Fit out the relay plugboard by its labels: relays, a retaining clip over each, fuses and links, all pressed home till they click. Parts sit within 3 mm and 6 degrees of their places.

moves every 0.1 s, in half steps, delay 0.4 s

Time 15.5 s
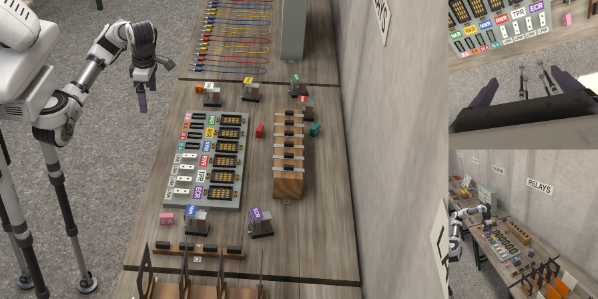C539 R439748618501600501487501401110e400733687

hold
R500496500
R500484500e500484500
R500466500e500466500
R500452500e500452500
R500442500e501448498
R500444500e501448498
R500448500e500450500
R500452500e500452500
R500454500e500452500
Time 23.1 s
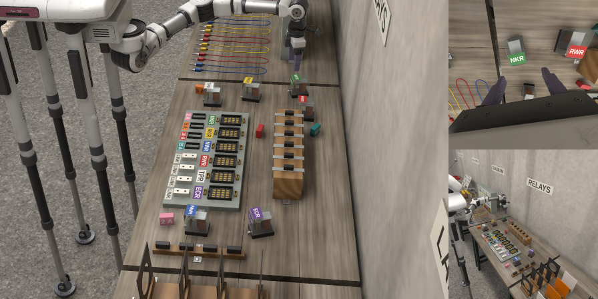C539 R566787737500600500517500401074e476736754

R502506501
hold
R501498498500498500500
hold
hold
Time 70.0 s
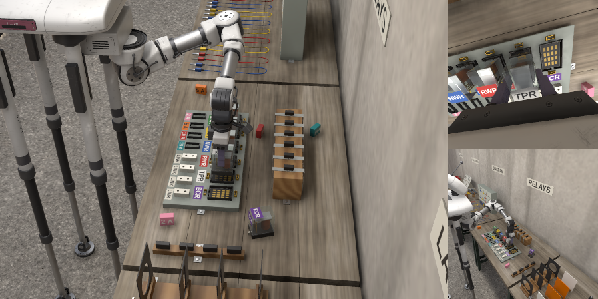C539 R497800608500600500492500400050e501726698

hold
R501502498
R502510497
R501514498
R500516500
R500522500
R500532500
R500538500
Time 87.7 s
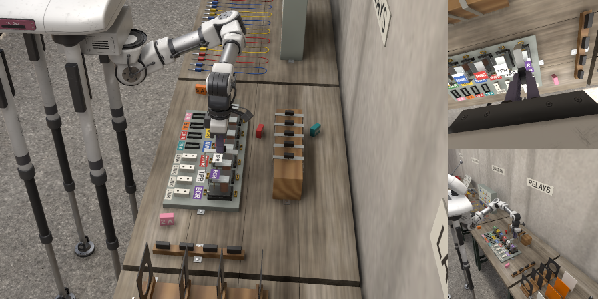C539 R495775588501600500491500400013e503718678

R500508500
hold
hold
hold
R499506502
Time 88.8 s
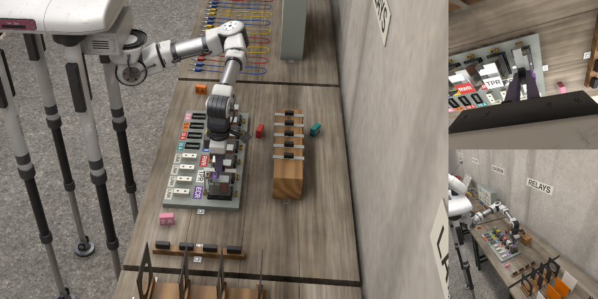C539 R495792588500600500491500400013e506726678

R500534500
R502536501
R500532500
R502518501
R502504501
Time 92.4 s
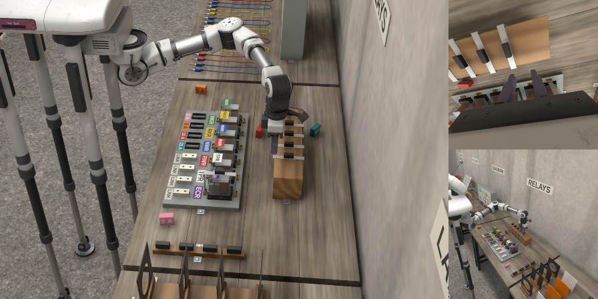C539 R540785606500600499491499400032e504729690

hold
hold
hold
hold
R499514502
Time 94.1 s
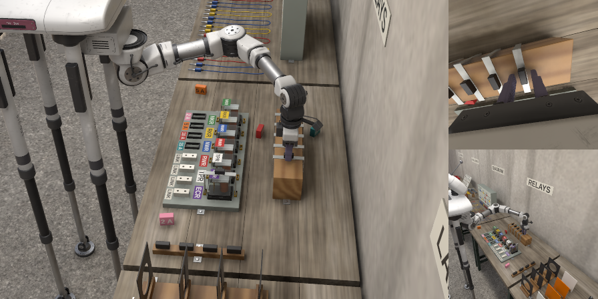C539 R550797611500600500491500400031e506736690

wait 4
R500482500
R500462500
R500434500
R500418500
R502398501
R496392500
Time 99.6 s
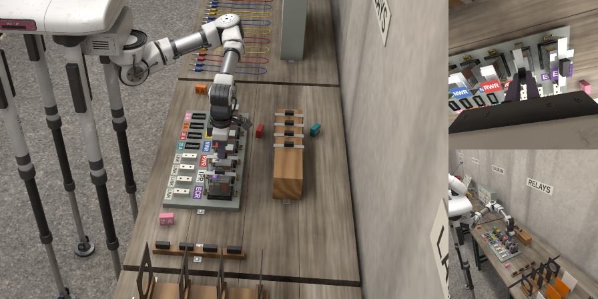C539 R496795608501600499491500400013e502730698

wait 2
R510484503
R522470506500500500504
R549464515
R575472522
R600482532
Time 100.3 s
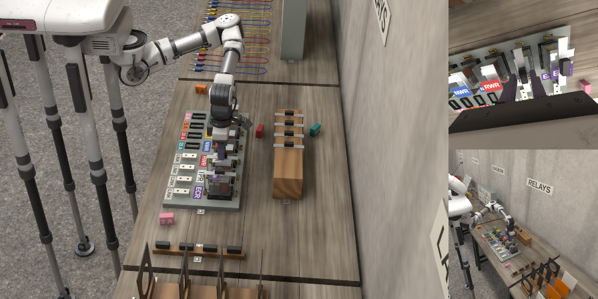C539 R496795608500600500491500400028e502730698

R612488534
R617492538
R618492536
R618492536
R616494536
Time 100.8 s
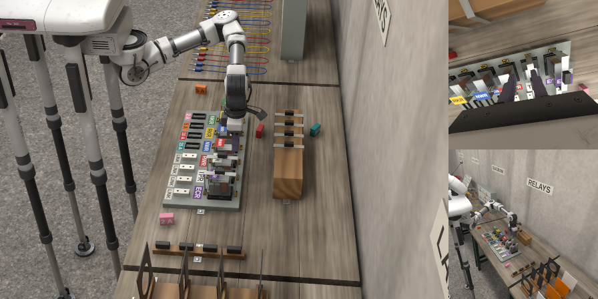C539 R510788613500600500491500400032e500728703

R602504533
R585514525
R556526515
R530530509
R510520503
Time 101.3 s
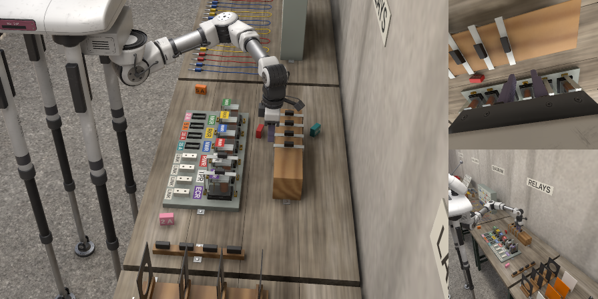C539 R539786622500600500491500400032e500731704

R501508498
hold
hold
hold
R498512499
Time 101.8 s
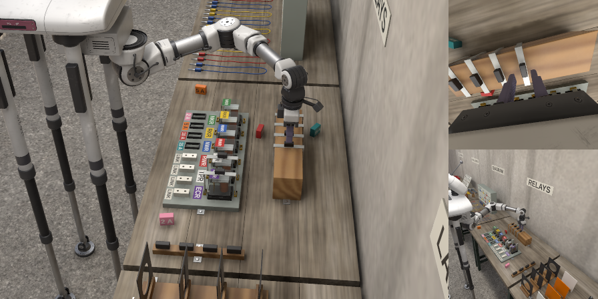C539 R552791626500600500491500400032e502735702

R498526496
R499536497
R501532498
R500520500
hold
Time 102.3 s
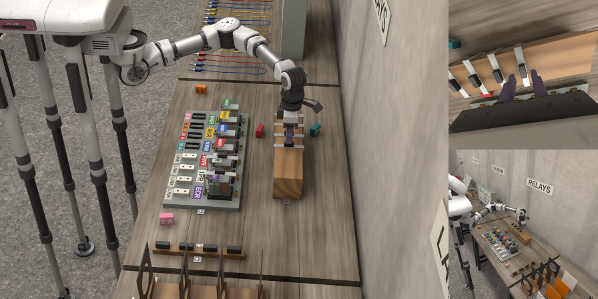C539 R552792626500600500491500400032e502735701

hold
R500500500500500500468
hold
hold
hold
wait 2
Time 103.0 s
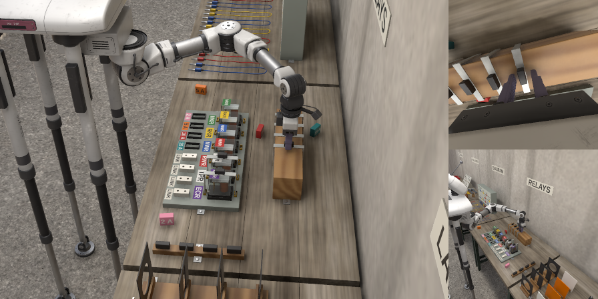C539 R552798625500600500491500400032e502738701

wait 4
R500484500
R500462500
R502434501
R502416501
R500400500
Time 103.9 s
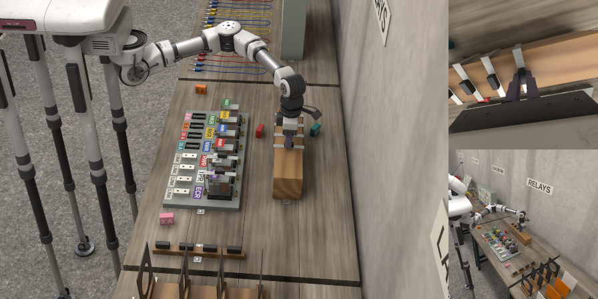C539 R552798625500600500491500400013e502738701

R496394500
R474402501
R444420504
R414452504
R395478507
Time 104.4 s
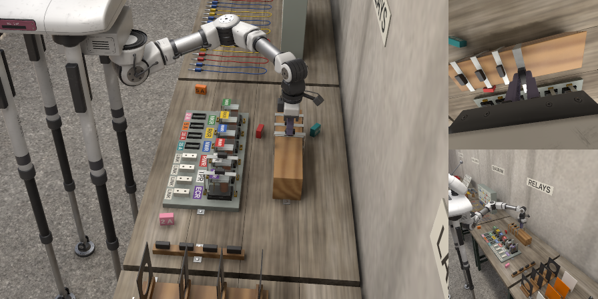C539 R552781626500600500491500400013e501730701

R386496507
R384498507
R385498506
R385500506
R388512505
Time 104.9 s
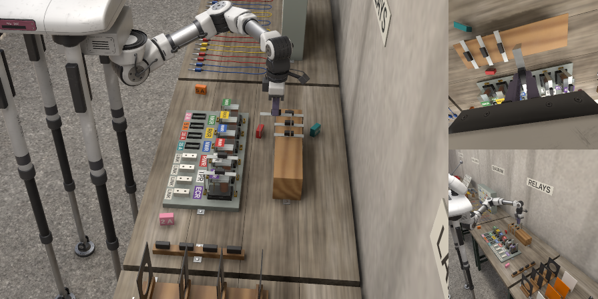C539 R536765626501600500491500400013e496721706

R396528506
R430562505e495516520
R464592502e506532513
R487602499e512538507
R496588500499500502500e512536500
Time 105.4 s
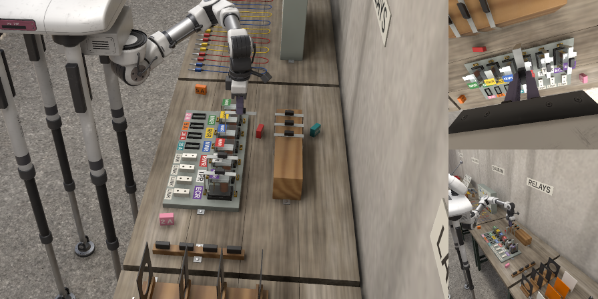C539 R508765627501600500491500400013e490718716

R498564499
R500542500
R500522500
hold
hold
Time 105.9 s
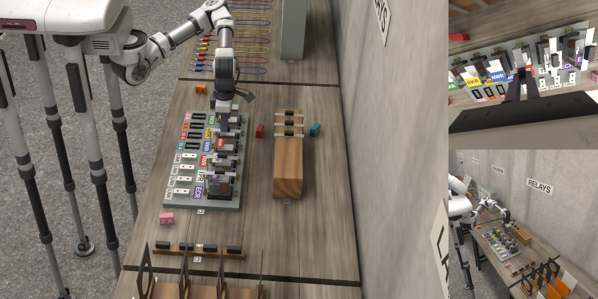C539 R498785628500600500491500400013e491724718

hold
hold
R497506501
R497512501
R497516501
R499518502
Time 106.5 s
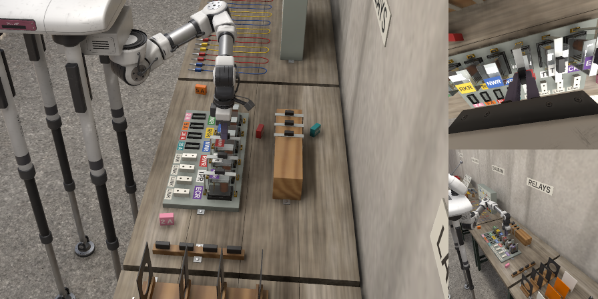C539 R498791628500600500491500400013e491727718

R500522500
R500528500
R498528499
R500532500
R500534500
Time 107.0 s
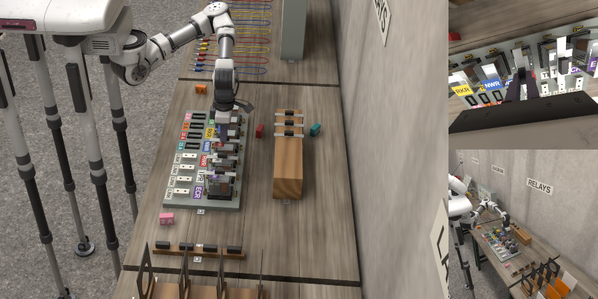C539 R498794628500600500491500400013e492728718

R499530502
R499518502
R499502502
R500498500
R500496500
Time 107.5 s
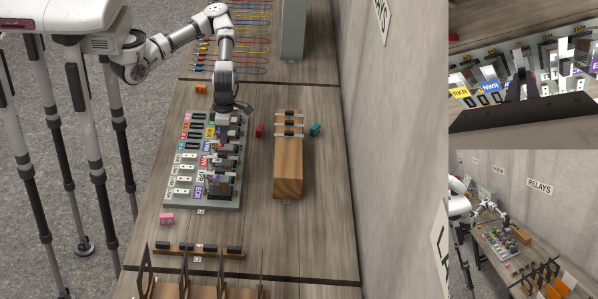C539 R498795628501600500491500400013e492729718

hold
hold
hold
R500498500500500500515
hold
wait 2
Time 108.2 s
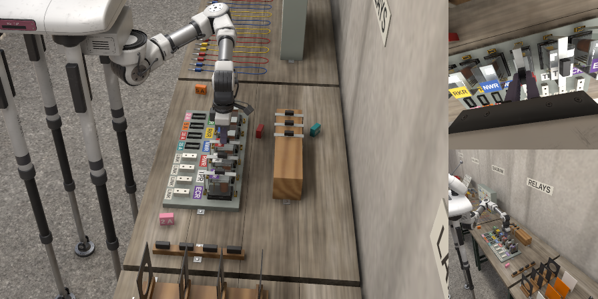C539 R498795628501600500491500400013e492729718

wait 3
R508484502
R520468505500500500504
R547464512
R574472516
R599482522
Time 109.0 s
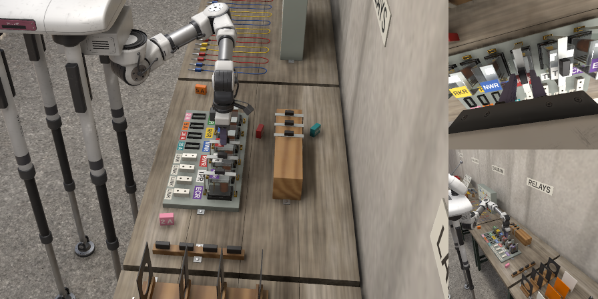C539 R498795628501600500491500400028e492729718

R611488524
R617490526
R617490526
R617492526
R614496524
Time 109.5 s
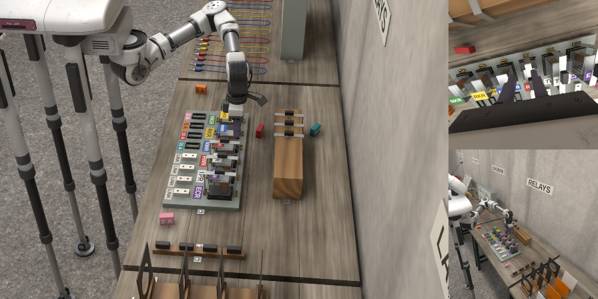C539 R511788631500600500491500400032e491727720

R602506521
R585516518
R557526511
R528528503
R509520501
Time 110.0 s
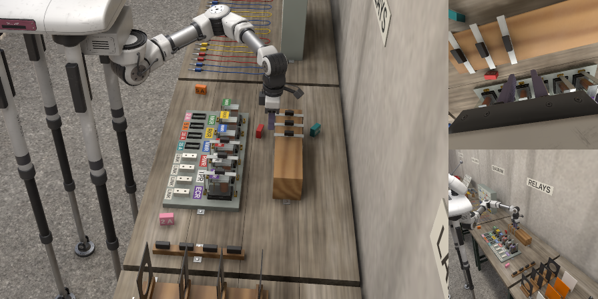C539 R540786638500600499491499400032e494730716

hold
R500502500
hold
hold
R500512500
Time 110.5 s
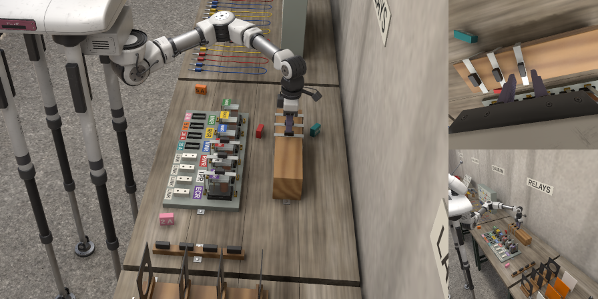C539 R553791640500600500491500400032e497734712

R501526503
R501536503
R502532501
R500520500
hold
hold
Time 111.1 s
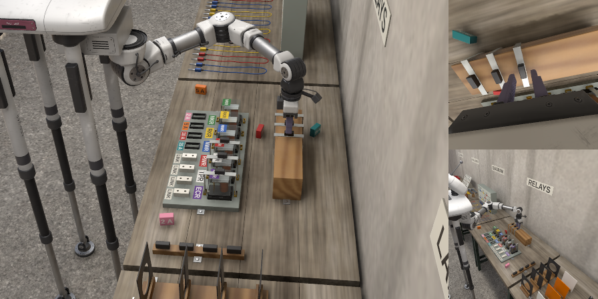C539 R553793641500600500491500400032e497735712

R500500500500500500468
hold
hold
hold
hold
hold
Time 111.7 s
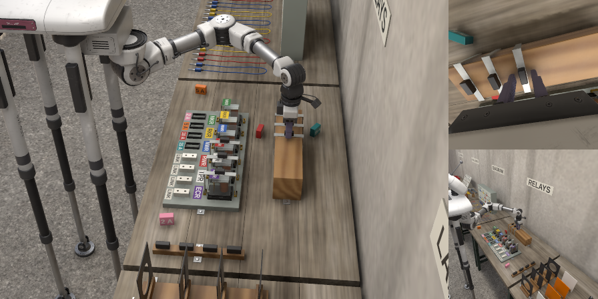C539 R553797641500600500491500400032e497737713

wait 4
R500484500
R500462500
R500434500
R502416501
R502400501
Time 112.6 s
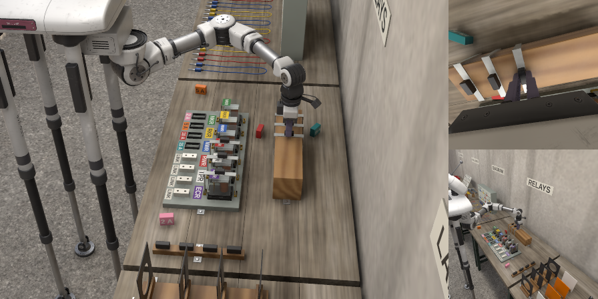C539 R553798641500600500491500400013e497737712

R497392501
R472402504
R444420508
R415452514
R396478515
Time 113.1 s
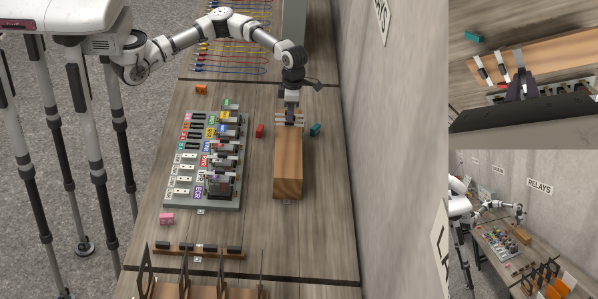C539 R553778641500600500491500400013e496729712

R388496517
R386500516
R386500516
R384502515e453488547
R388512517
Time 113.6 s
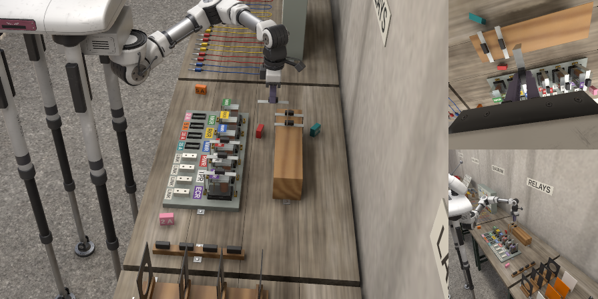C539 R535765643501600500491500400013e489720718

R396528515
R428562511
R463590503
R488600500
R497588498
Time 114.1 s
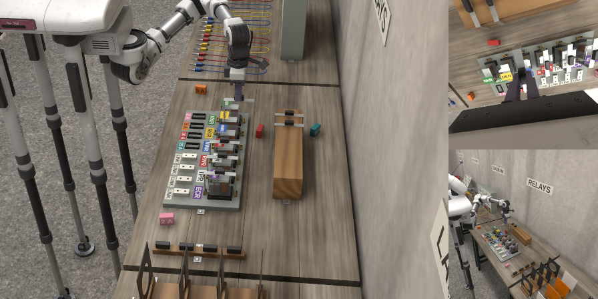C539 R507766647501600500491500400013e477717731

R498566499
R498544499
R500522500
hold
hold
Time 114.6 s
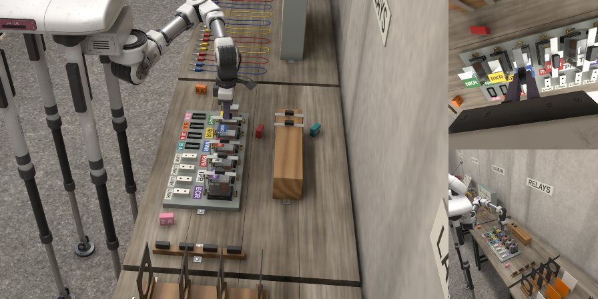C539 R500787648500600500491500400013e476726735

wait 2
R499506502
R497512501
R497516501
R500518500
R500522500
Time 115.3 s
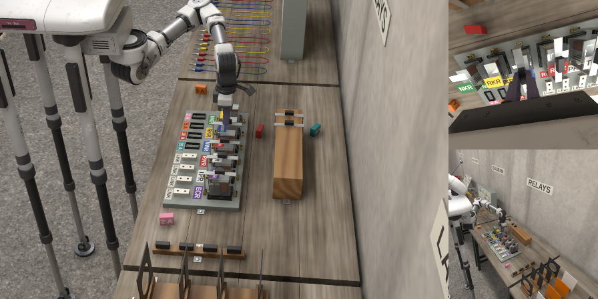C539 R500791648500600500491500400013e477728736

R498526499
R498528499
R500532500
hold
R499530502
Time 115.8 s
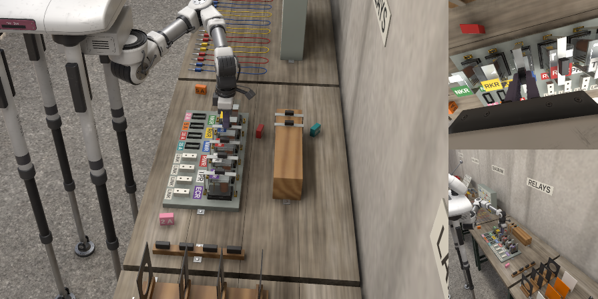C539 R500794648500600500491500400013e477730736

R499516502
R499502502
R500498500
R500496500
hold
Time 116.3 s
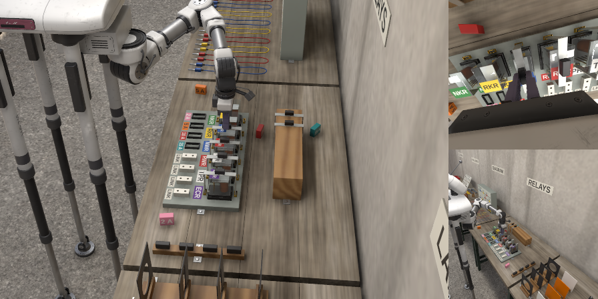C539 R500796648501600500491500400013e478731736

hold
hold
R499498502499500502515
hold
hold
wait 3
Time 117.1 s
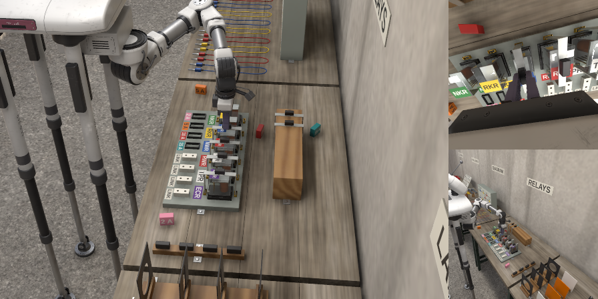C539 R500796648501600500491500400013e477730736

hold
hold
R507484500
R520470502500500500504
R548464505
R574472509
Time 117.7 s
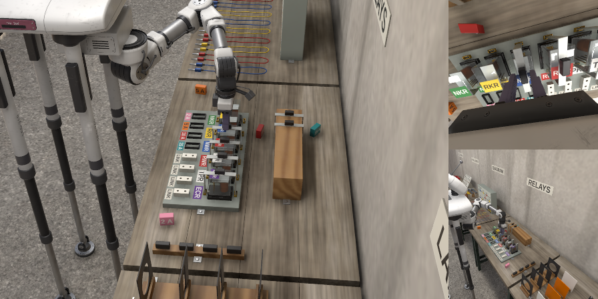C539 R500795648500600500491500400028e477731736

R598480512
R610488515
R616492516
R616492516
R616492516
